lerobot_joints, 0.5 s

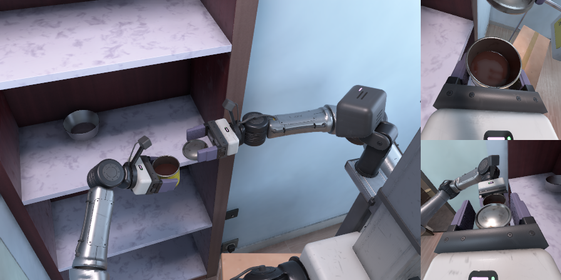R joints 107 -2 -92 85 22 10 -95, 424 304 168, -12 99 0, 99 12 0, 70. L joints 37 88 -19 106 150 -73 119, 413 391 83, 17 -89 -42, -98 -19 0, 70. Torso joints 389. Base. Camera -239 496 915, 65 -23 -73, -27 -96 5
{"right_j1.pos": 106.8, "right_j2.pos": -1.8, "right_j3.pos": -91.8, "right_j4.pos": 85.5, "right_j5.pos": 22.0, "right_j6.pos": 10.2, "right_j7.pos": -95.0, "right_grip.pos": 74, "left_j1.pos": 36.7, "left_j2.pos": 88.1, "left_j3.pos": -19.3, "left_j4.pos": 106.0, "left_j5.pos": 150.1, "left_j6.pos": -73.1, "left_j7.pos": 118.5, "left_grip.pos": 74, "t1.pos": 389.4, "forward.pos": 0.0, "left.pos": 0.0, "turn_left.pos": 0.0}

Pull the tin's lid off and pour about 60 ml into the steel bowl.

{"right_j1.pos": 102.7, "right_j2.pos": -1.8, "right_j3.pos": -88.7, "right_j4.pos": 90.0, "right_j5.pos": 19.6, "right_j6.pos": -8.1, "right_j7.pos": -96.9, "right_grip.pos": 63, "left_j1.pos": 38.9, "left_j2.pos": 85.5, "left_j3.pos": -18.9, "left_j4.pos": 100.9, "left_j5.pos": 145.0, "left_j6.pos": -73.8, "left_j7.pos": 122.5, "left_grip.pos": 64, "t1.pos": 389.4, "forward.pos": -0.2, "left.pos": 0.0, "turn_left.pos": 0.0}
